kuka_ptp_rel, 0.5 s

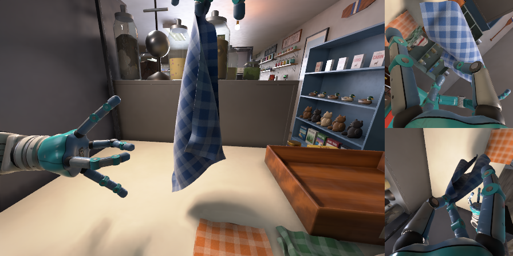R joints 145 27 -112 83 -50 58 110, 467 43 437, 43 12 -89, -70 66 -25, 0, tips 0 -5 124, 76 0 122, 0 3 127, -76 0 122. L joints 25 70 -51 113 -4 28 -26, 410 180 188, 31 -95 -7, 95 32 -3, 28, tips 0 20 123, 93 0 112, 0 -20 123, -96 0 108. Torso joints 528. Base. Head 9 17. Camera 168 14 317, 94 14 -30, 15 -99 0

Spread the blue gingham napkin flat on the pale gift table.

L: PTP_REL {A1 2.82, A2 -2.10, A3 -2.62, A4 5.54, A5 -1.41, A6 -7.01, A7 1.89}
L: GRIP(27.8)
